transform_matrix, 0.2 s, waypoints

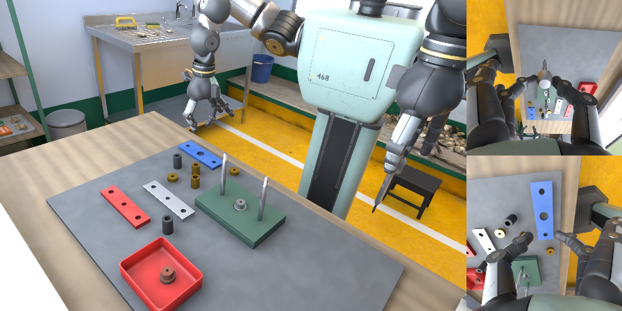R 392 -290 125, 0 -1 -100, -99 13 0, 34, tips 0 -28 144, 23 99 133, 0 24 146, -23 102 130. L 518 212 295, 1 -1 -100, 99 -13 1, 20, tips 0 21 145, 23 -78 145, 0 -17 146, -23 -78 145. Base. Camera 998 221 532, -71 -46 -54, -59 81 8
right matrix: -0.126 -0.992 -0.004 0.392 -0.992 0.126 -0.005 -0.290 0.006 0.003 -1.000 0.125; gripper: 0.034; thumb: 0.000 -0.028 0.144; index: 0.023 0.099 0.133; middle: 0.000 0.024 0.146; ring: -0.023 0.102 0.130
left matrix: 0.130 0.991 0.010 0.518 0.992 -0.130 -0.005 0.212 -0.004 0.011 -1.000 0.295; gripper: 0.020; thumb: 0.000 0.021 0.145; index: 0.023 -0.078 0.145; middle: 0.000 -0.017 0.146; ring: -0.023 -0.078 0.145
base: 0.000 0.000 0.000

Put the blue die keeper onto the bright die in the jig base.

right matrix: -0.120 -0.993 0.003 0.392 -0.993 0.120 -0.006 -0.289 0.005 -0.004 -1.000 0.085; gripper: 0.039; thumb: 0.000 -0.029 0.144; index: 0.023 0.103 0.129; middle: 0.000 0.028 0.146; ring: -0.023 0.103 0.130
left matrix: 0.136 0.991 0.013 0.518 0.991 -0.136 -0.004 0.212 -0.002 0.013 -1.000 0.296; gripper: 0.006; thumb: 0.000 0.008 0.141; index: 0.023 -0.079 0.145; middle: 0.000 0.002 0.137; ring: -0.023 -0.079 0.145
base: 0.000 0.000 -0.001
